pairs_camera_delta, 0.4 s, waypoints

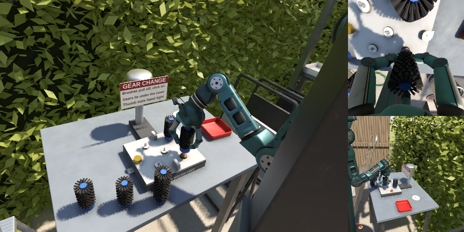R 46 89 764, -10 82 57, 99 1 15, 42, tips 0 -30 152, 24 14 152, -25 15 152. Base. Camera 624, 10 -82 -57

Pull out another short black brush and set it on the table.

position x=+97 y=+13 z=+41 rotation rx=-1.0 ry=+8.9 rz=+6.6 grip=-15 thumb thumb_x=+0 thumb_y=+33 thumb_z=-17 index index_x=-39 index_y=-22 index_z=-28 middle middle_x=+38 middle_y=-23 middle_z=-28 | base forward=+0 left=+0 turn_left=+0.0
